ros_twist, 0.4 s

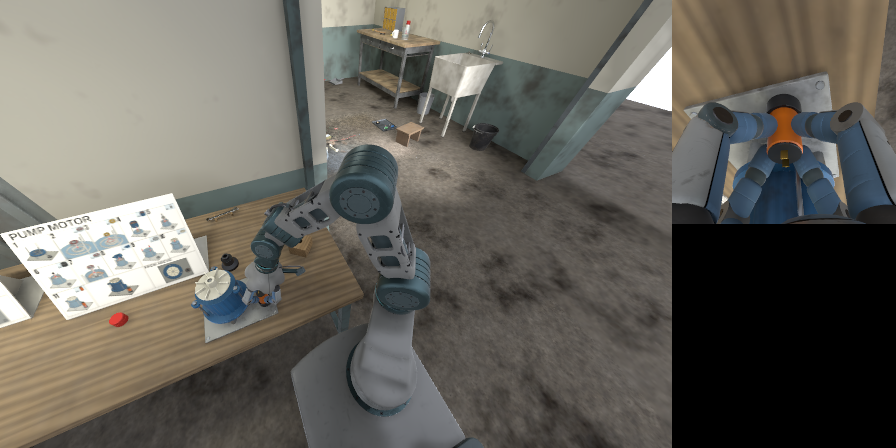R 392 222 63, 6 29 -95, -51 83 22, 26, tips 0 -22 157, 23 0 157, 0 23 157, -22 0 157. Base. Camera 13 132 733, 62 -27 -74, -39 -92 0

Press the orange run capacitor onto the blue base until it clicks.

twist: {linear: {x: 0.000, y: -0.001, z: -0.007}, angular: {x: 0.00, y: 0.00, z: 0.00}}
gripper: {position: 0.011}
thumb: {thumb_x: 0.000, thumb_y: 0.000, thumb_z: 0.000}
index: {index_x: 0.000, index_y: 0.000, index_z: 0.000}
middle: {middle_x: 0.000, middle_y: 0.000, middle_z: 0.000}
ring: {ring_x: 0.000, ring_y: 0.000, ring_z: 0.000}
cmd_vel: {linear: {x: 0.000, y: 0.000}, angular: {z: 0.000}}
